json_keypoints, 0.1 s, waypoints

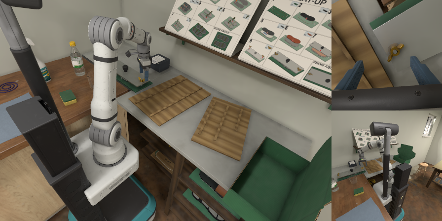R 469 206 100, 1 0 -100, 40 92 0, 83. Base. Camera -182 -516 711, 57 46 -68, 68 -73 8
{"arm": {"points": [468.1, 206.1, 220.1, 448.4, 158.5, 100.0, 490.1, 253.1, 100.3]}, "base": [0.0, 0.0, 0.000]}

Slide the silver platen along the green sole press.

{"arm": {"points": [468.6, 199.8, 220.3, 483.1, 148.9, 100.8, 455.3, 248.5, 99.8]}}
